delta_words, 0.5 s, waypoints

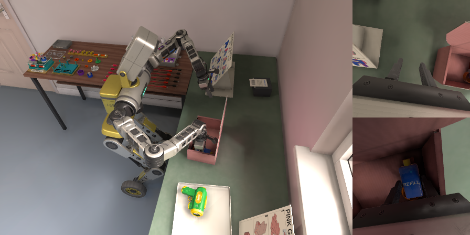R 95 1146 761, 13 99 -4, -28 0 -96, 51. L 168 1021 1101, 40 91 -11, -27 0 -96, 44. Base. Camera 1942, -4 75 66, 100 5 0

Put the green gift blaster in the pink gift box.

R left 12 up 94 near 27 ccw 4 open 40 L right 0 B500500500
